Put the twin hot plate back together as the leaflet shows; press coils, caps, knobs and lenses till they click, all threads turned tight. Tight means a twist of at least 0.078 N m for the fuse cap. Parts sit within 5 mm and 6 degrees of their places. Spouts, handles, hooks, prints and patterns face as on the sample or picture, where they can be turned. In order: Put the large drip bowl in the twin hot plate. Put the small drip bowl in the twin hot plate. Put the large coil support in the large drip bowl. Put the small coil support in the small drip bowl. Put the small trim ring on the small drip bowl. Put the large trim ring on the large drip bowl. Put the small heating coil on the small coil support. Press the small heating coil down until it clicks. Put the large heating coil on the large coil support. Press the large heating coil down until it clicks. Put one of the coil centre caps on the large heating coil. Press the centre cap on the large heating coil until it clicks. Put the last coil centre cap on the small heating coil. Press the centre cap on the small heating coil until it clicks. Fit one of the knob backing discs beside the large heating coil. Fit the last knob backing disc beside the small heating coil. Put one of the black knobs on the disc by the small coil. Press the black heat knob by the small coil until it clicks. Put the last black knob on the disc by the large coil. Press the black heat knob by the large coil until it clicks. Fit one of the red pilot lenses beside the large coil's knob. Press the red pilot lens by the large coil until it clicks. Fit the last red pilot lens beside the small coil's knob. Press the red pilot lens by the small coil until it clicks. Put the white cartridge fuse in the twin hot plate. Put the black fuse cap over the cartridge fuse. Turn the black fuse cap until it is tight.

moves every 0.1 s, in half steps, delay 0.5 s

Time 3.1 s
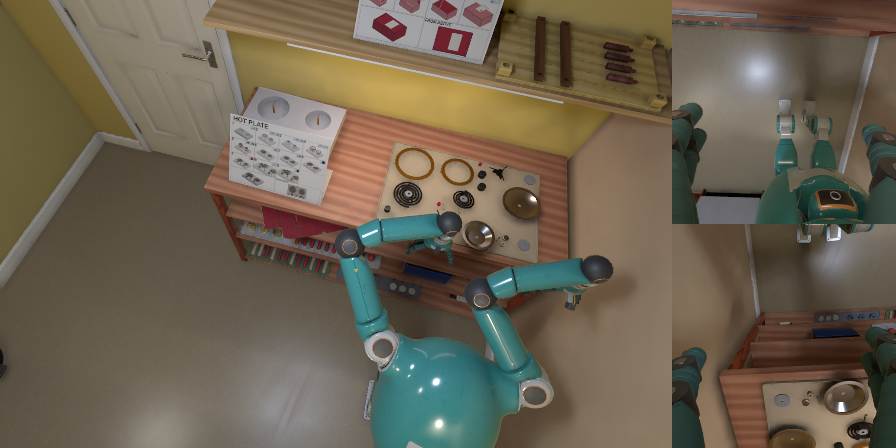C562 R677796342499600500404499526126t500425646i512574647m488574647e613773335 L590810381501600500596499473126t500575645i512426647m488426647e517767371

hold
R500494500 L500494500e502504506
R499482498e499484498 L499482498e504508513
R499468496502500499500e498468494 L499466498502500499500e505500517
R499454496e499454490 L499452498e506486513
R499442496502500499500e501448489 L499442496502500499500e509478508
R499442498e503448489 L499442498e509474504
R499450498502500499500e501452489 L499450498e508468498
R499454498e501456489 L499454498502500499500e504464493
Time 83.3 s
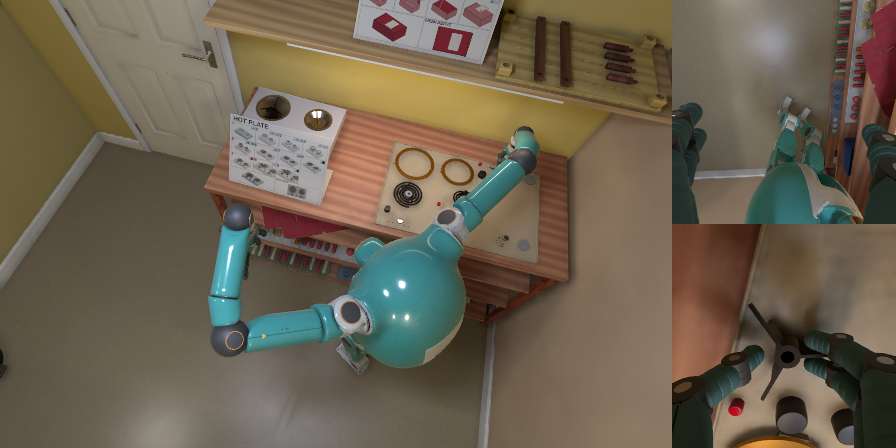C562 R693855506500600500512500401028t500477646i512523647m488522647e662762446 L443780368500600501537499593126t500575645i512426647m488426647e441749298

Ri500496499m500493498
Rt500504499i500498500m500495499
hold
R500496500i500498499
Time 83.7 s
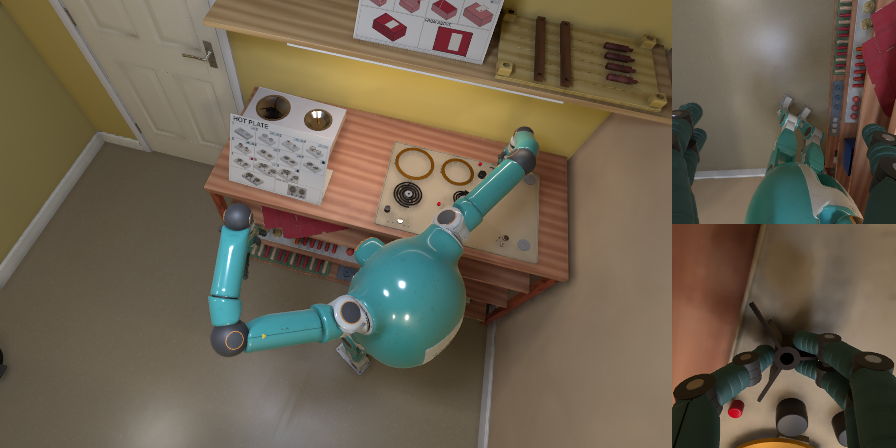C562 R693855506500600500512500401013t500485645i512515646m488515646e662762446 L443780368500600501537499593126t500575645i512426647m488426647e441749298

R501482498t500505498i500497499
R500462500
R492440504
R482424509
R464418522499496502500
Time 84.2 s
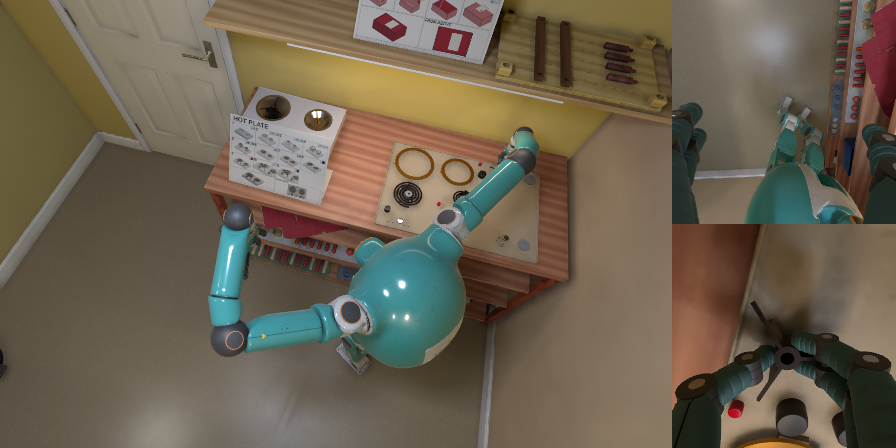C562 R693855506500600500512500401012t500485645i512514646m488515647e662762446 L443780368500600501537499593126t500575645i512426647m488426647e441749298

R443424533499494502500t500505498i500496499m500494498
R424444544499490502500t500506498m500493498
R414464550499488502500t500505498m500494498
R410484555499486502500i500497499
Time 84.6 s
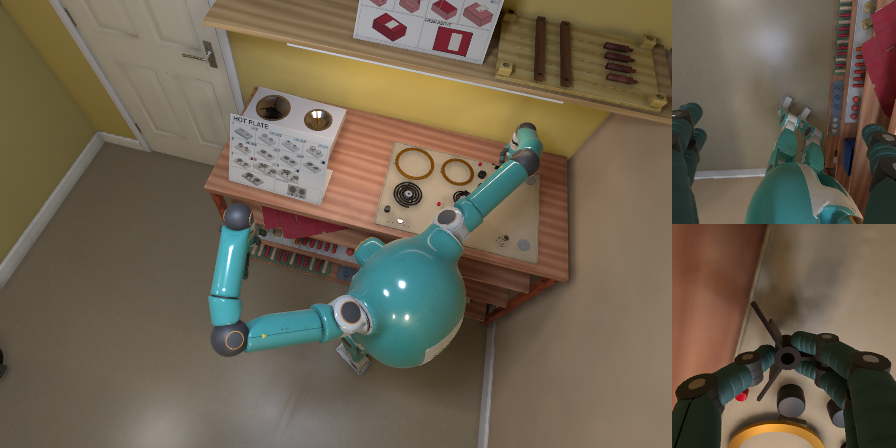C562 R692847506500600500513500401012t500486645i512514646m488515647e664759443 L443780368500600501537499593126t500575645i512426647m488426647e441749298

R414496553499488502500
R426502545499490502500
R439502535500492500500
R454500527500494500500
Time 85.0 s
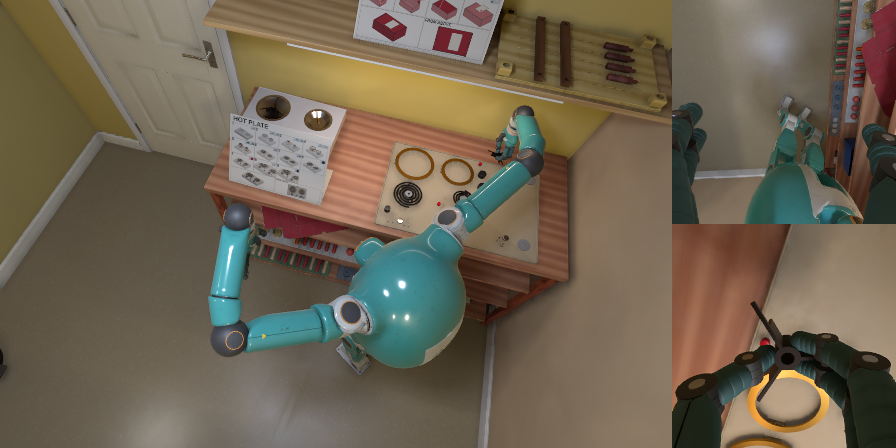C562 R681831512500600500517500402011t500486645i512513646m488514647e664756441 L443780368500600501537499593126t500575645i512426647m488426647e441749298

R467500517
R484500510
R495500503
hold
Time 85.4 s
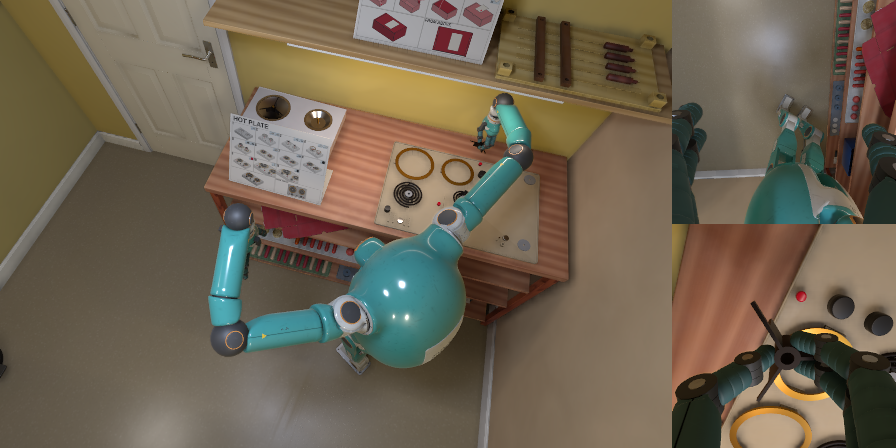C562 R663829523499600499526499404011t500486645i512513646m488514647e658760450 L443780368500600501537499593126t500575645i512426647m488426647e441749298

hold
B501501501
B508505509
R500500500 B520512524
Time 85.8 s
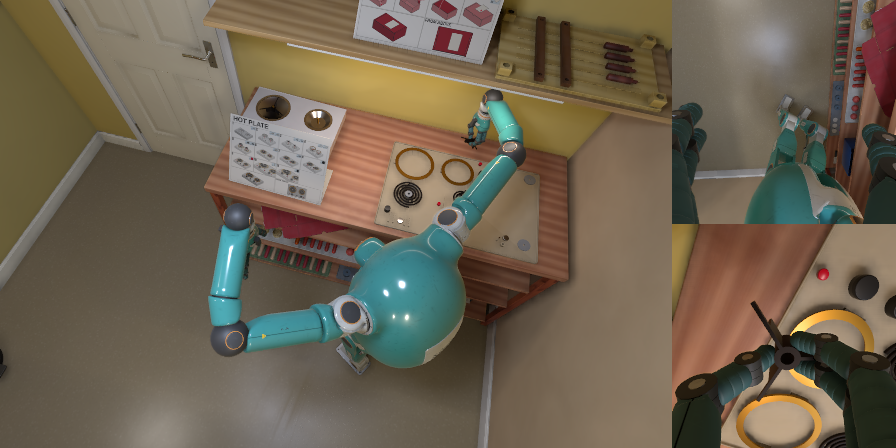C562 R655829527499600499529499404011t500486645i512513646m488514647e655762453 L443780368500600501537499593126t500575645i512426647m488426647e441749298

B532521540
B541528551
B546531557
B545530556
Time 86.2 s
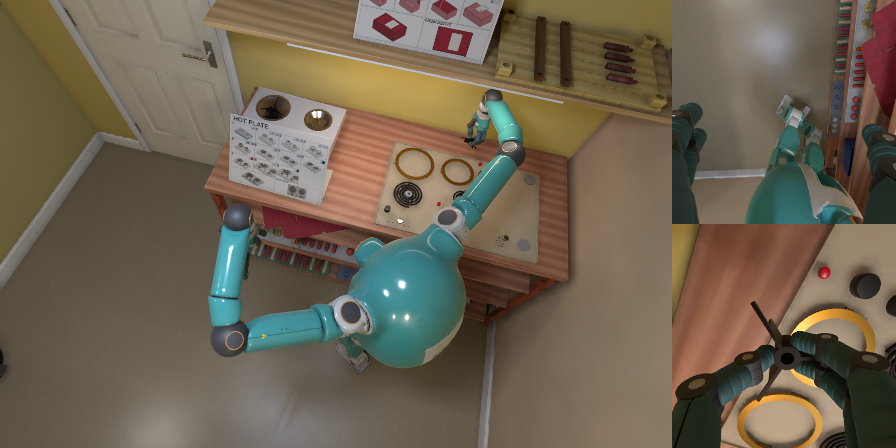C562 R654829528499600499529499404011t500486645i512513646m488514647e655762454 L443780368500600501537499593126t500575645i512426647m488426647e440749298

B539526549
B529519536
R506500498501500502500 B516510520
B508503510
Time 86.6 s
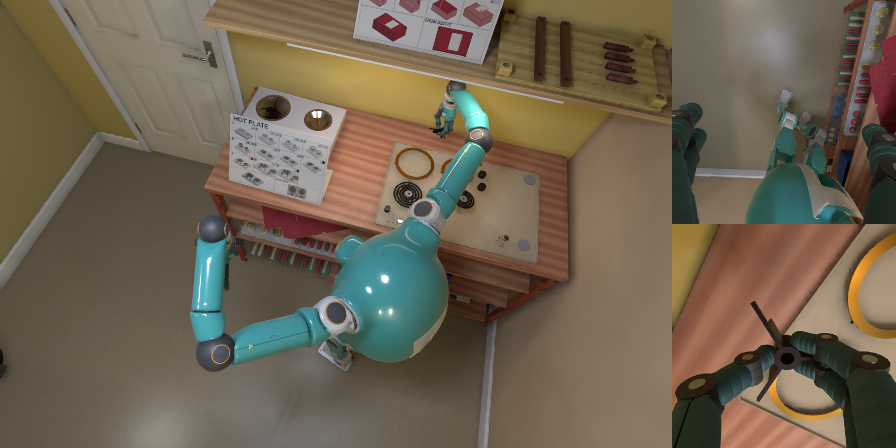C562 R614830543499600498541499409011t500486645i512513646m488514647e630762467 L425780358500600501525499597126t500575645i512426647m488426647e433749289

B513503515
B527507530
R488502503 B542511544
B552514553
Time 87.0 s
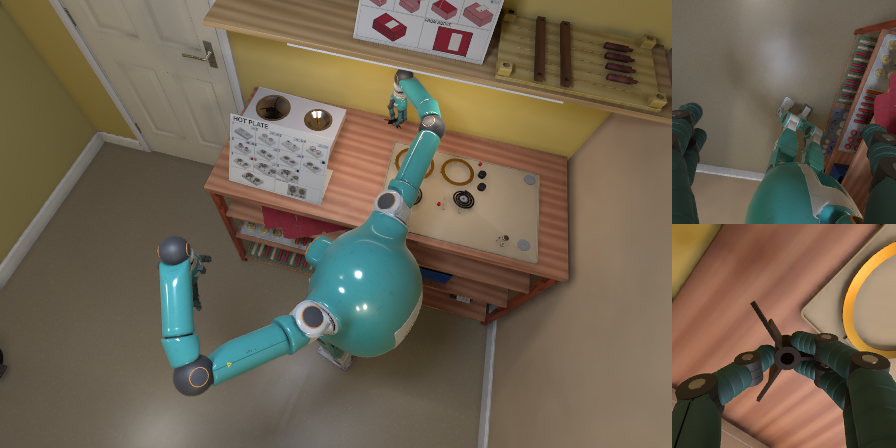C562 R570829552500600498553499415011t500486645i512513646m488514647e592762481 L406780344501600501512499599126t500575645i512426647m488426647e423749276

B555515556
B550514552
B541512543
B527508530
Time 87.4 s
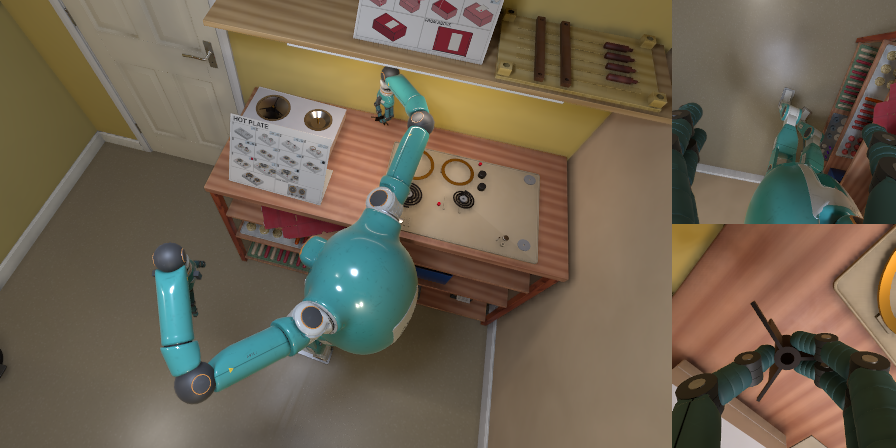C562 R552829557498600499558500419011t500486645i512513646m488514647e579762486 L403779339499600501505499600126t500575645i512426647m488426647e421749272

Rt500504499i500496498 B512503514
hold
hold
hold
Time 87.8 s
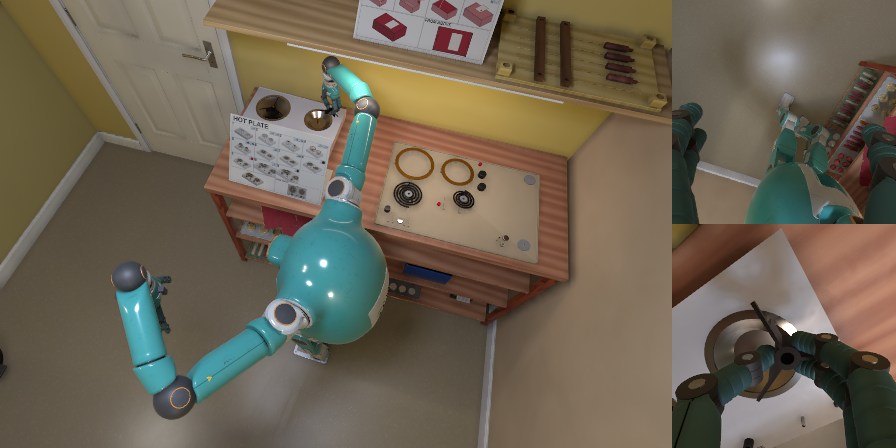C562 R495829566500600498570499429011t500486645i512513646m488514647e535762500 L382780326500600501489499599126t500575645i512426647m488426647e414749264

hold
hold
hold
hold
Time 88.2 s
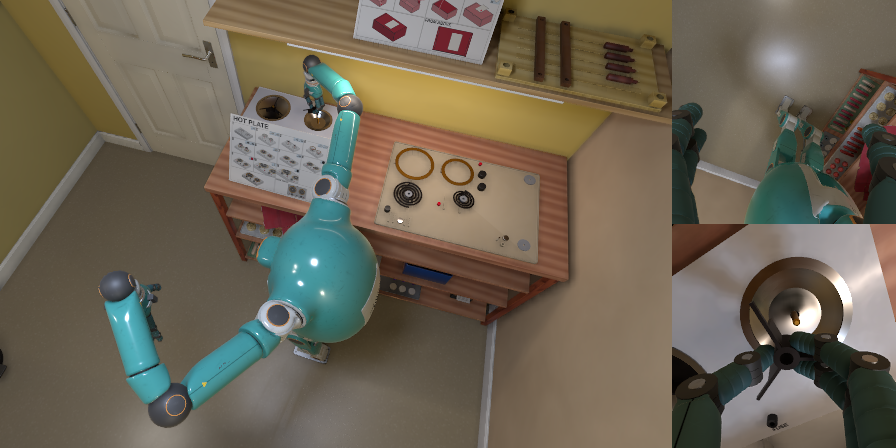C562 R483829566500600499573499432011t500485645i512513645m488514647e520762502 L380780322500600501485499599126t500575645i512426647m488426647e412749260

hold
hold
R506512498501500502500
R514522497500502506500
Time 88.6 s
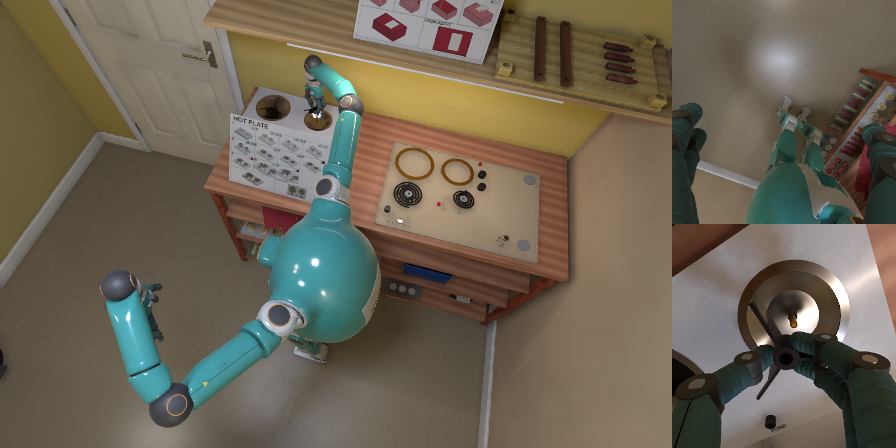C562 R483829566500600499573499432011t500485646i512513645m488514646e521762502 L379780322500600501486499599126t500575645i512426647m488426647e413749260

R516528498500502506500
R513528500501502504500t500506498m500496499
R506524498
R501516497
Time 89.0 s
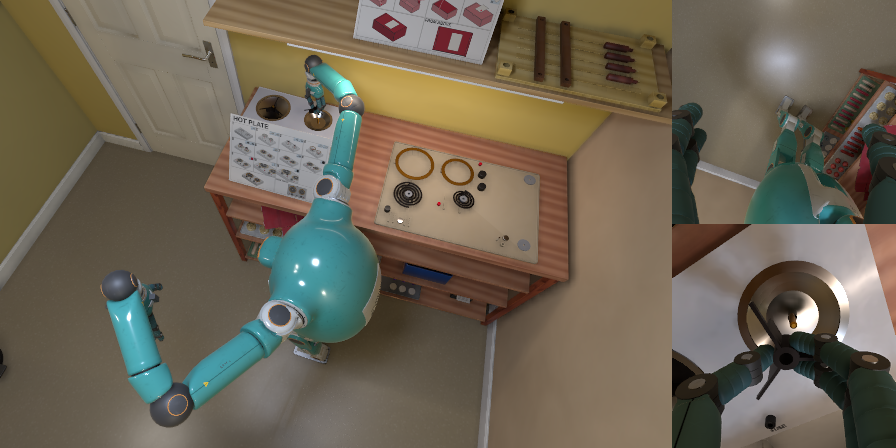C562 R483829566499600499573500432011t500485646i512513645m488514646e520762502 L380780322500600501485499599126t500575645i512426647m488426647e412749260

hold
R500502500
hold
hold
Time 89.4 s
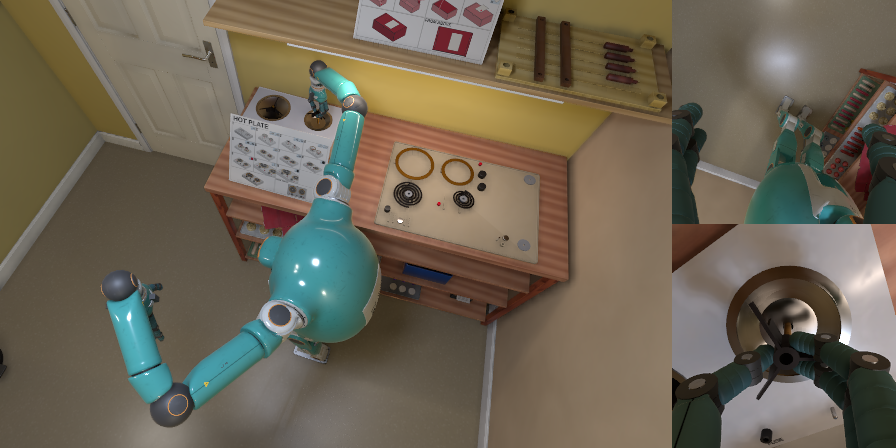C562 R486835566496600499572502431011t500485645i512513645m488514647e523762502 L380780322500600501485499599126t500575645i512426647m488426647e412749260

R500502500499500503500
R501504502
R501508502
R501510502498500501500
R500510500
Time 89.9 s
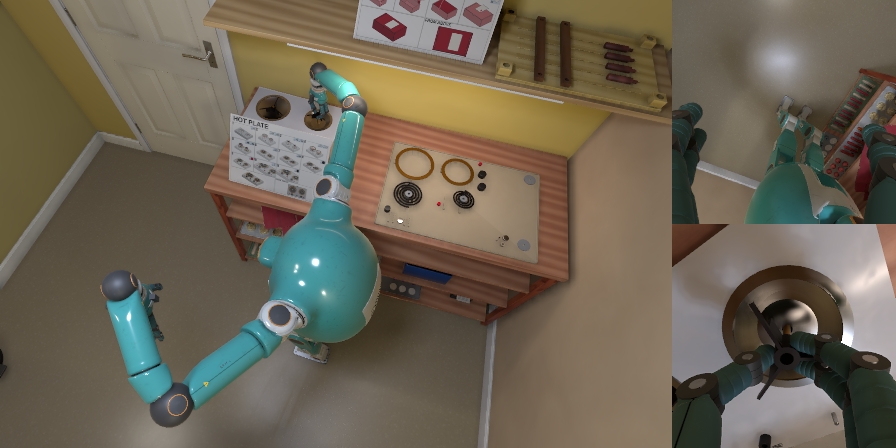C562 R486837566496600499572503431011t500485645i512513645m488514647e523762502 L380780322500600501485499599126t500575645i512426647m488426647e412749260

R500512500
R500512500
R500510500
R500510500
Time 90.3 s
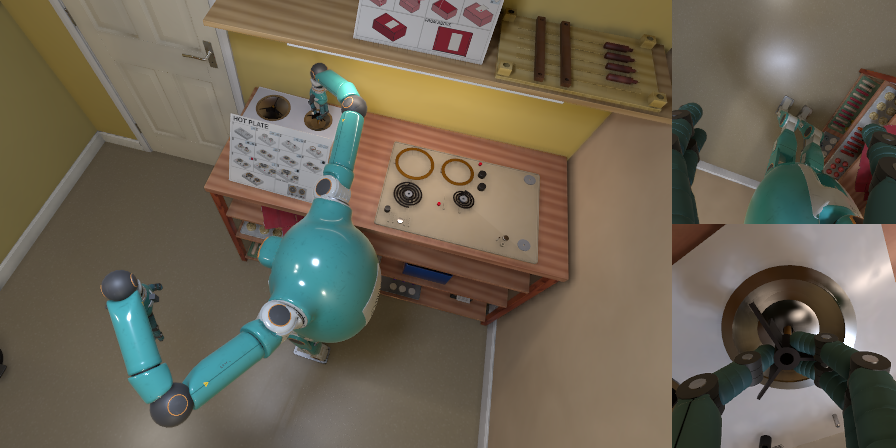C562 R486838566495600499572503431011t500485645i512513645m488514647e523762502 L380780322500600501485499599126t500575645i512426647m488426647e412749260

R500512500
R500512500
R500512500
R500512500
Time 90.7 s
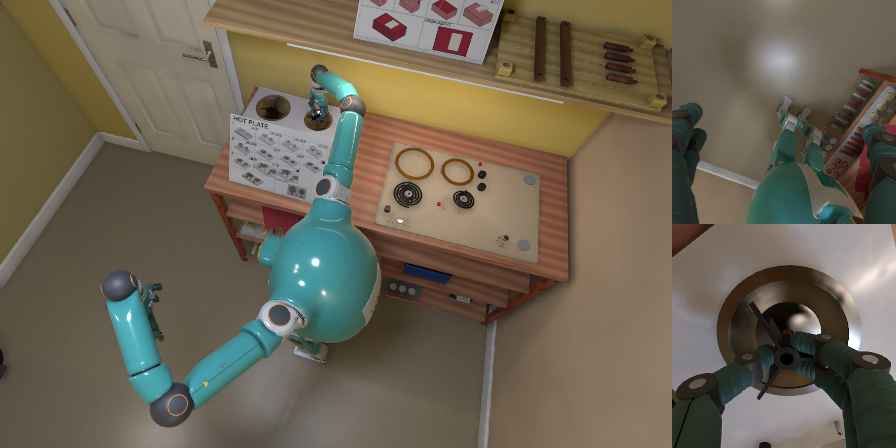C562 R486841566494600498572503431011t500485645i512513645m488514647e522763502 L380780322500600501485499599126t500575645i512426647m488426647e412749260

R500510500
R500510500
R500510500
R500510500
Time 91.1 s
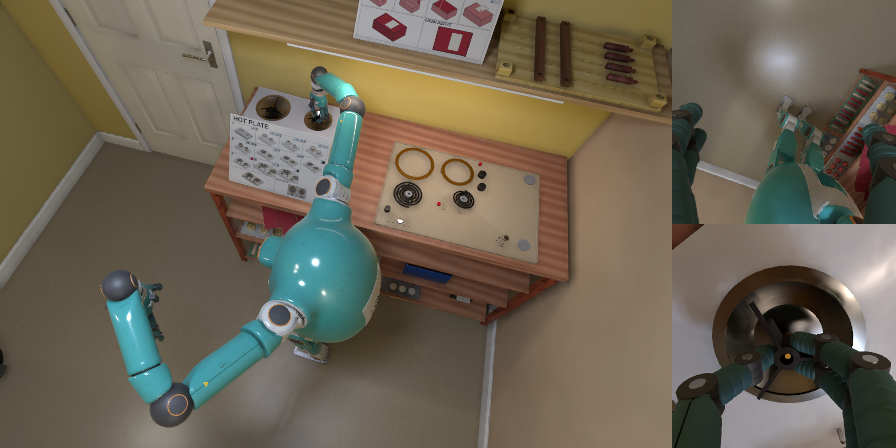C562 R486843566494600498572503431011t500485645i512513645m488514647e522764503 L380780322500600501485499599126t500575645i512426647m488426647e412749260

hold
R500500500t500506498m500494498
hold
R500500500
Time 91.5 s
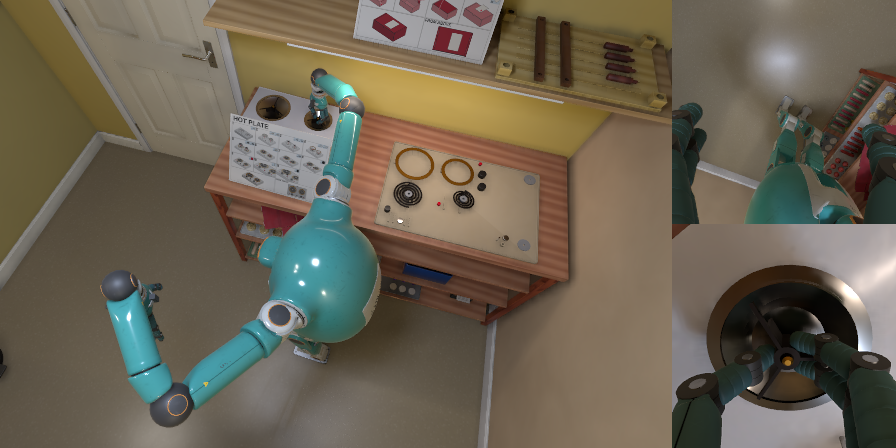C562 R486846566494600498572503431011t500485645i512513645m488514647e521765503 L380780322500600501485499599126t500575645i512426647m488426647e412749260

hold
hold
hold
Rt500503499i500498500m500497499
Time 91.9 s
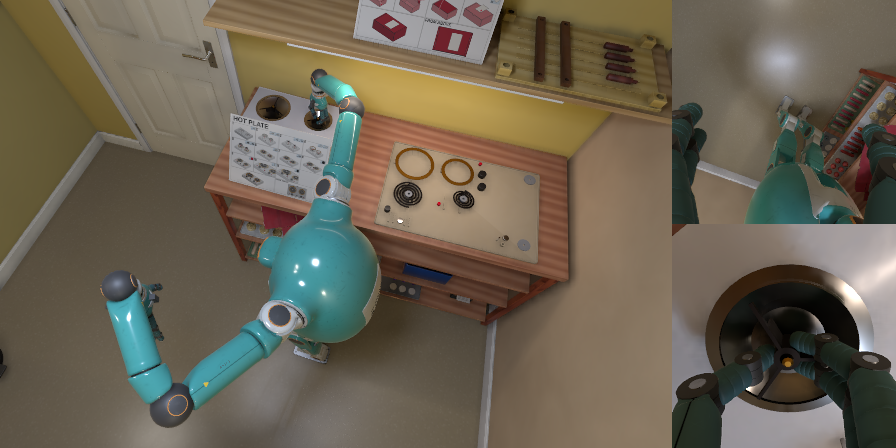C562 R486846566494600498572503431011t500485645i512513645m488514647e521765503 L380780322500600501485499599126t500575645i512426647m488426647e412749260

R500498500t500499500i500499500m500499500
Rt500498500i500501500m500502500
R500498500t500497500i500503500m500503500
Rt500497500i500504500m500504500
Rt500493500i500509500m500508500
Ri500507501m500506500
hold
R500498500t500497500i500504501m500503500
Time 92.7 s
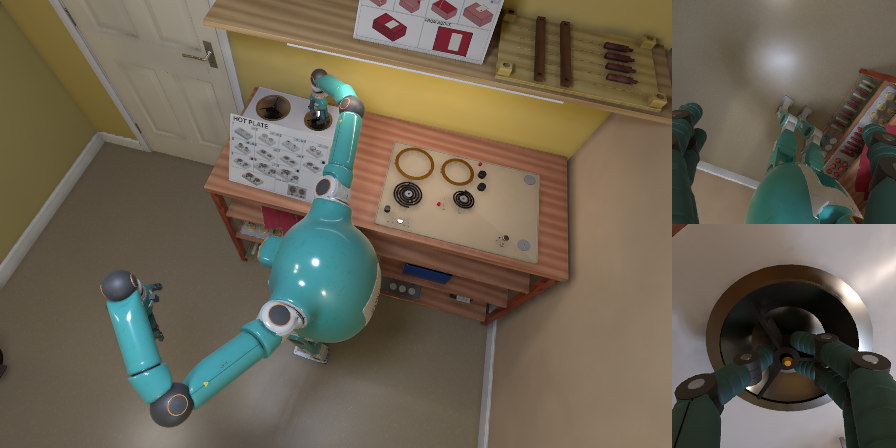C562 R486846566494600498572503431013t500484646i512513646m488515647e521765503 L380780322500600501485499599126t500575645i512426647m488426647e412749260

R500484500t500490500i500511501m500510500
R500468500t500482500i500519500m500518500
R498450494t500481500i500519500m500519500
R496440484
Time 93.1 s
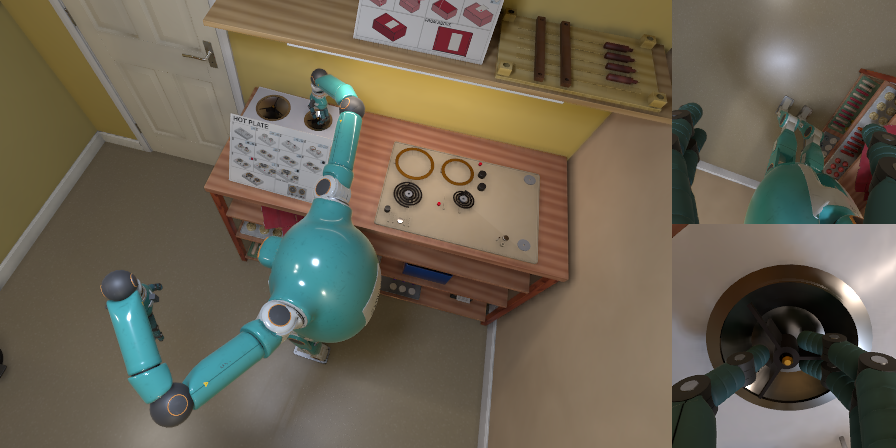C562 R486845566494600498572503431026t500478646i512520646m488521647e521765503 L380780322500600501485499599126t500575645i512426647m488426647e412749260

R494450470i500507500
R489472459
R488488462
R492498471
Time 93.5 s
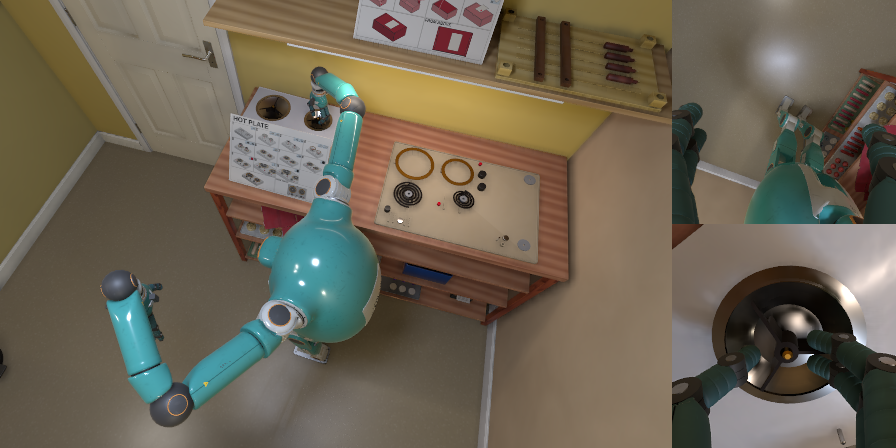C562 R486842566494600498572503430045t500468646i512530647m488530647e522763502 L380780322500600501485499599126t500575645i512426647m488426647e412749260

R495500485
hold
hold
hold
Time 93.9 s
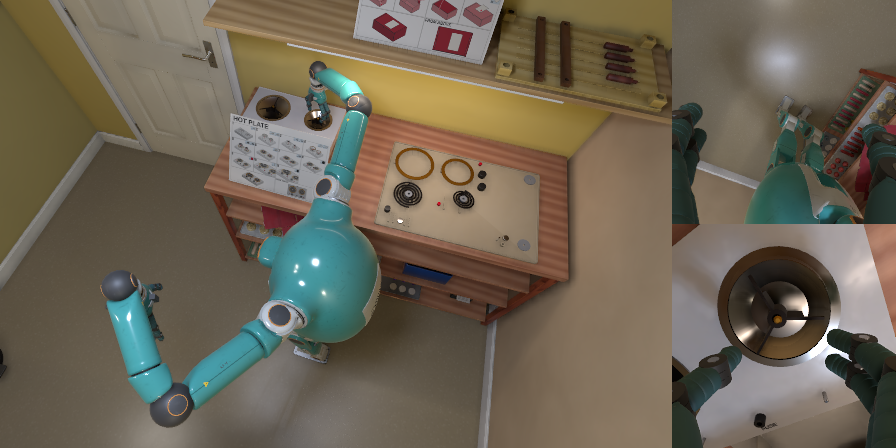C562 R484832560495600498572503431070t500456646i512543647m488543647e528758499 L380780322500600501485499599126t500575645i512426647m488426647e412749260

B500500497
B499500489
B498499476
B497498463
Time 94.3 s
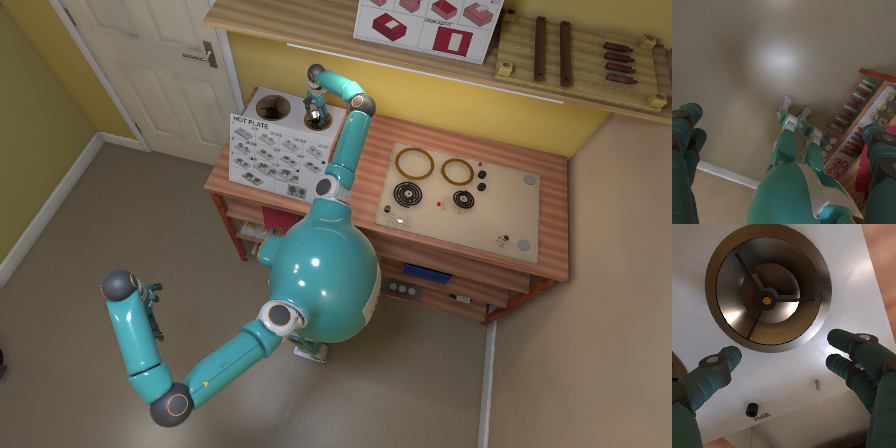C562 R483831556495600498572503431071t500456646i512543647m488543647e530757498 L380780322500600501485499599126t500575645i512426647m488426647e412749260

B496498452
B495498443
B495498435
B495497429
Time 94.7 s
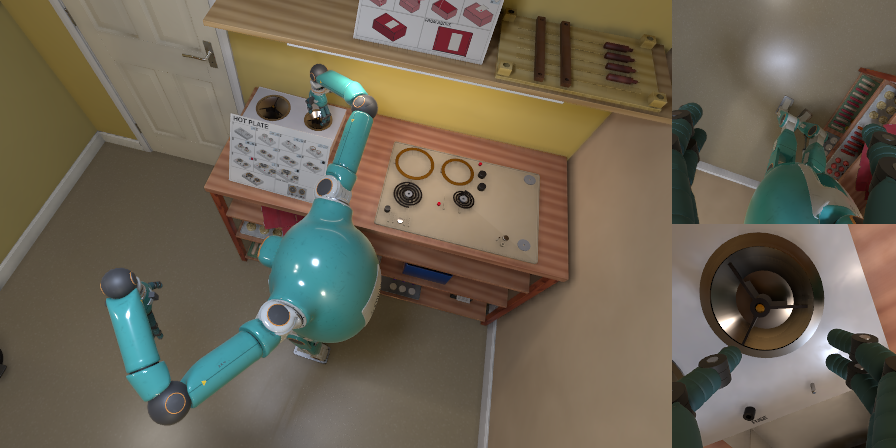C562 R487831556495600498571502429071t500456646i512543647m488543647e532757497 L379780325500600501488499599126t500575645i512426647m488426647e411749261

B494497425
B494497424
B494498424
B494498426
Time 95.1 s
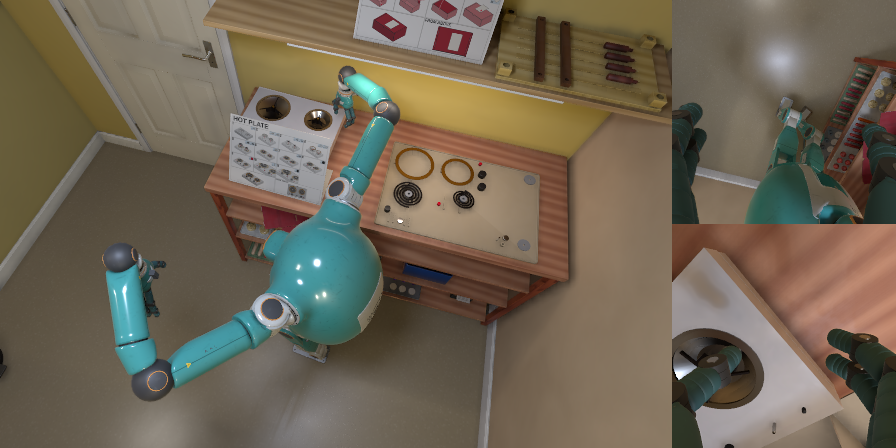C562 R519831555494600499559503419071t500456646i512543647m488543647e551757491 L376780343500600501503499600126t500575645i512426647m488426647e399749273

R499500499 B494498431
B495497438
B496498447
B497498457
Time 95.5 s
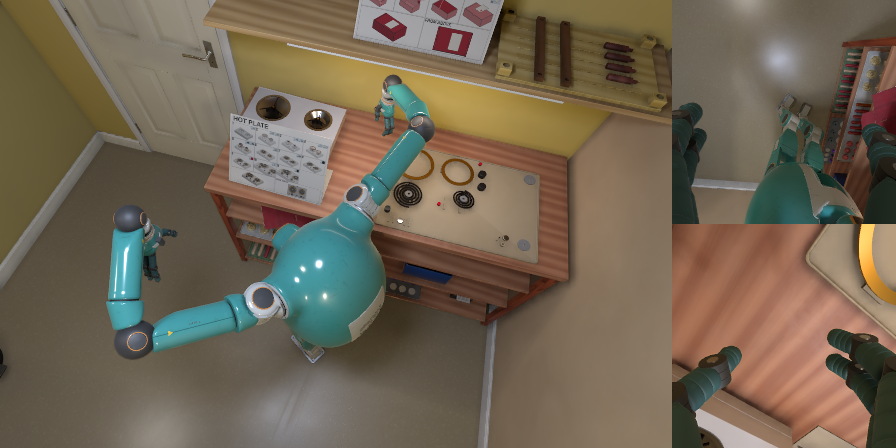C562 R563831544494600500539503408071t500456646i512543647m488543647e579757475 L376780369500600501525499597126t500575645i512426647m488426647e383749296

B498499469
B499499481
hold
hold
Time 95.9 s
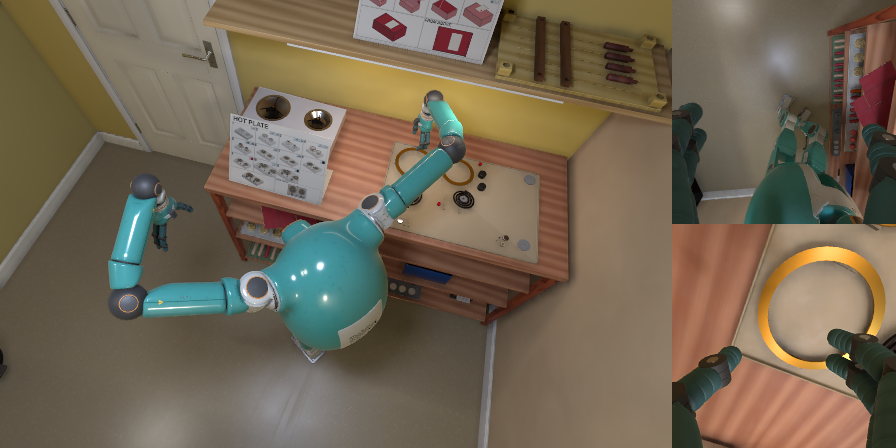C562 R599831525494600502520503402071t500456646i512543647m488543647e603757454 L381780392500600500544499590126t500575645i512426647m488426647e373749320

hold
hold
hold
hold
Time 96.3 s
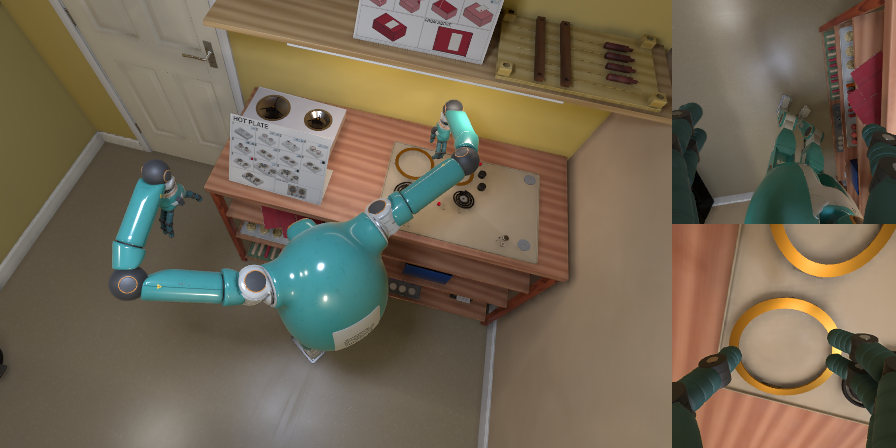C562 R613831516494600502512503401071t500456646i512543647m488543647e612757442 L385780401500600500552499586126t500575645i512426647m488426647e371749333

R530500485
R561498469499498497500
R581498465498492496500
R588502469498486496500
R593510469499482495500
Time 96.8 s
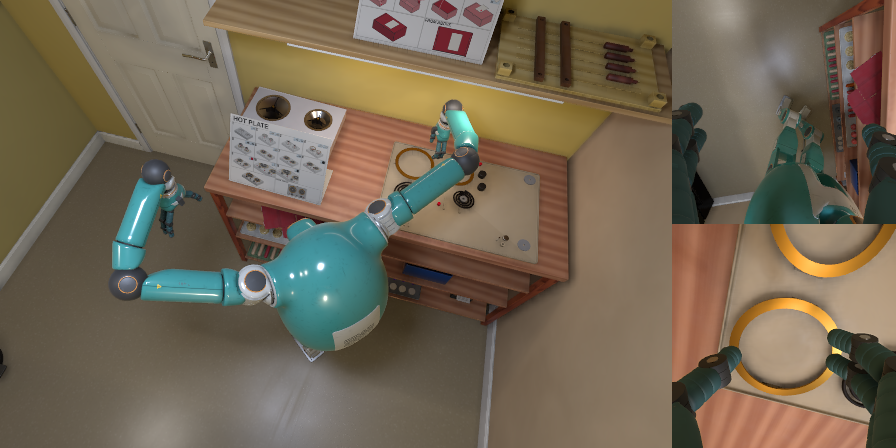C562 R613831516494600502512503401071t500456646i512543647m488543647e612757442 L385780401501600501551499586126t500575645i512426647m488426647e371749332

R592522471499482495500
R572538477499488495500
R546552485499494497500
R522548494499496497500
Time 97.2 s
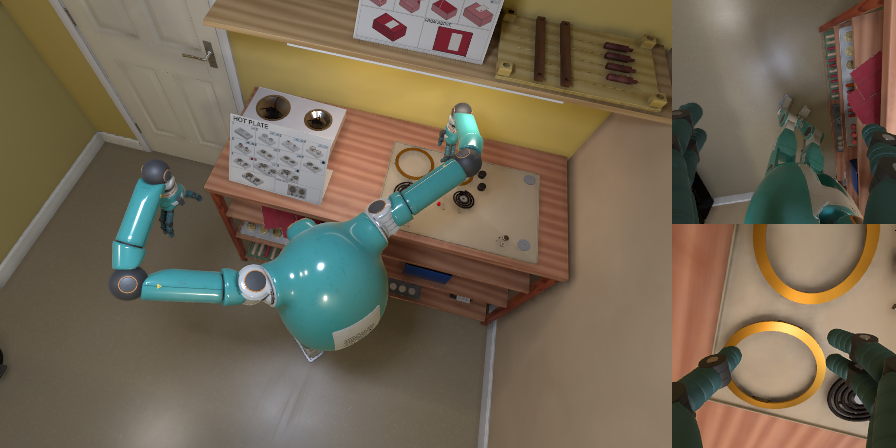C562 R624831511496600501514502401071t500456646i512543647m488543647e613755439 L385780401501600501551499586126t500575645i512426647m488426647e371749332

R507538500
R500520500
hold
R500500500
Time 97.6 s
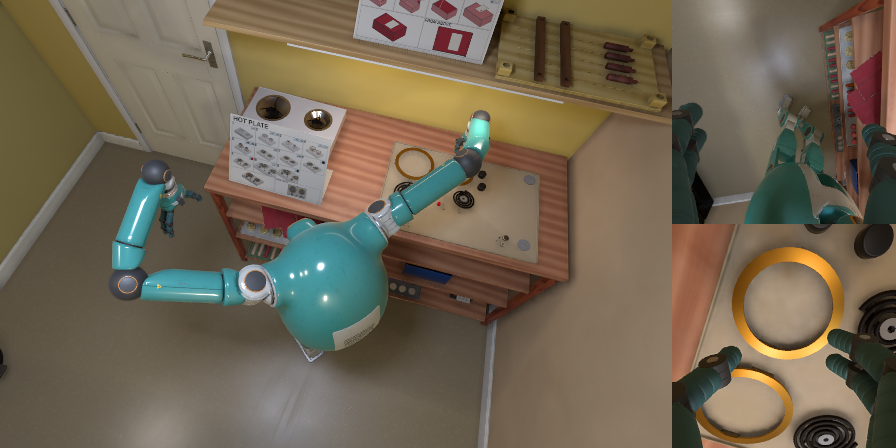C562 R642836506499600500526500403071t500456646i512543647m488543647e613757440 L385780401501600501551499586126t500575645i512426647m488426647e371749332

hold
hold
R500500500
R500506500
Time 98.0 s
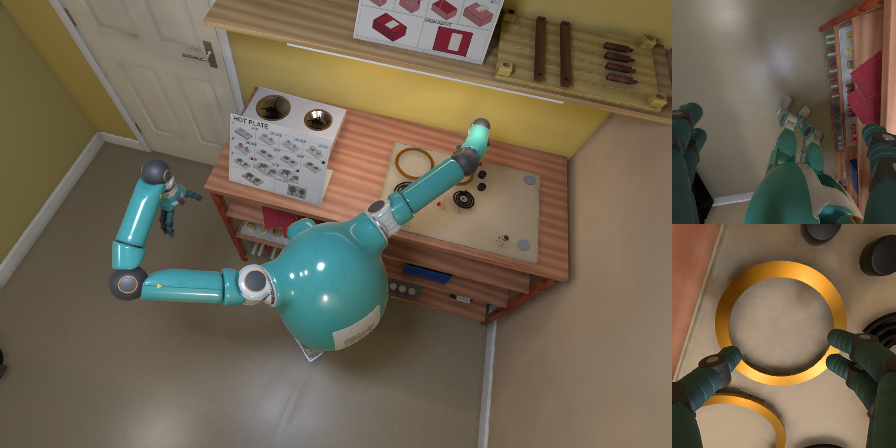C562 R645845505500600499527499404071t500456646i512543647m488543647e613760443 L385780401501600501551499586126t500575645i512426647m488426647e371749333

R499518502
R501532503499500502500
R501542503
R501540503
R499530502
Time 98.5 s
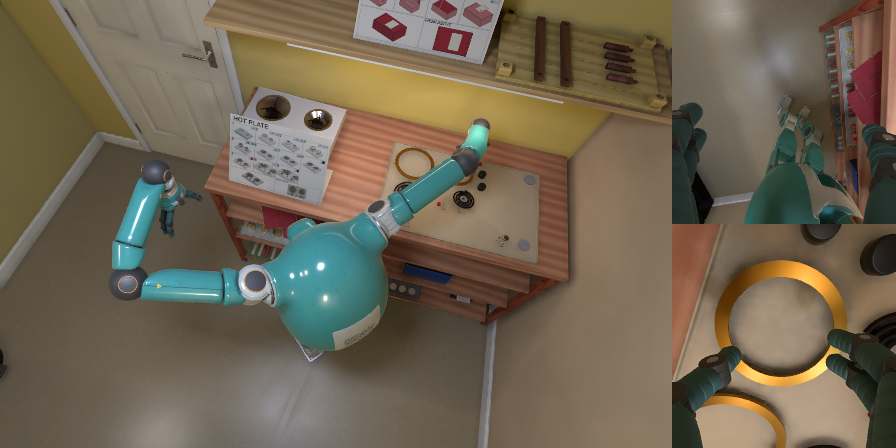C562 R645845505500600500527500404071t500456646i512543647m488543647e613760443 L385780401501600501551499586126t500575645i512426647m488426647e371749333

R500520500
R500514500
R500508500
hold
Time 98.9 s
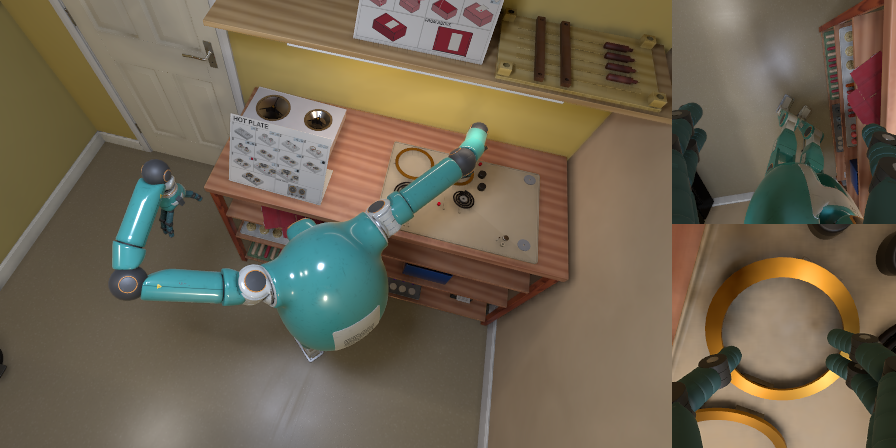C562 R645852505499600499527499404071t500456646i512543647m488543647e612763446 L385780401501600501551499586126t500575645i512426647m488426647e371749333

hold
hold
R500502500t500491500i500509500m500509500
R500504500t500490500i500510500m500510500
